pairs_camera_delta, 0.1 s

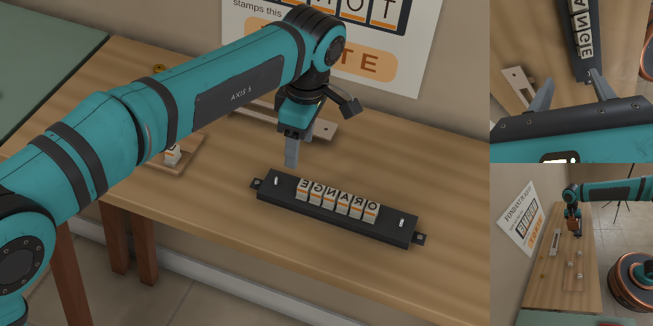R 92 -26 1170, -2 70 71, -40 64 -65, 62. Camera 897, 2 -70 -71

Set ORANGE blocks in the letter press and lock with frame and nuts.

position x=-19 y=-54 z=+54 rotation rx=+0.1 ry=-0.1 rz=+0.0
